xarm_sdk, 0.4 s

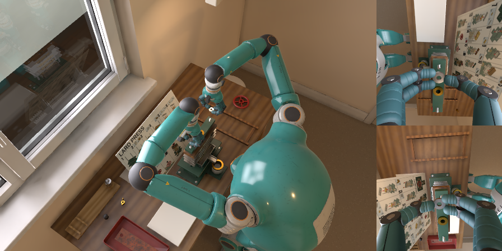R 389 -166 318, 0 0 -100, -100 -1 0, 13, tips 0 -17 129, 12 12 130, -12 15 131. L 382 19 320, 0 0 -100, 100 -1 0, 13, tips 0 16 129, 12 -14 130, -12 -14 130. Base. Camera -7 602 1511, 31 -45 -84, -84 -55 -1
right.set_servo_cartesian([389.0, -165.6, 317.6, 179.9, -0.1, -89.7])
right.set_gripper_position(86)
right.move_thumb(0.0, -16.5, 129.1)
right.move_index(11.5, 12.1, 130.0)
right.move_middle(-11.5, 14.5, 130.7)
left.set_servo_cartesian([381.7, 19.1, 319.9, -179.9, -0.1, 89.6])
left.set_gripper_position(89)
left.move_thumb(0.0, 16.2, 128.7)
left.move_index(11.5, -14.3, 130.3)
left.move_middle(-11.5, -14.0, 130.3)
base.move(0.0, 0.0, 0.0)

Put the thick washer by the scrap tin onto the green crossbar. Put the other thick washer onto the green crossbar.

right.set_servo_cartesian([382.9, -147.5, 302.6, 179.7, 0.1, -89.7])
right.set_gripper_position(0)
right.move_thumb(0.0, -11.3, 126.6)
right.move_index(11.5, 9.1, 129.0)
right.move_middle(-11.5, 8.9, 128.2)
left.set_servo_cartesian([380.8, 16.4, 301.0, -179.8, 0.1, 89.6])
left.set_gripper_position(0)
left.move_thumb(0.0, 11.7, 126.3)
left.move_index(11.5, -10.1, 128.4)
left.move_middle(-11.5, -9.9, 128.4)
base.move(-0.1, 0.1, 0.0)
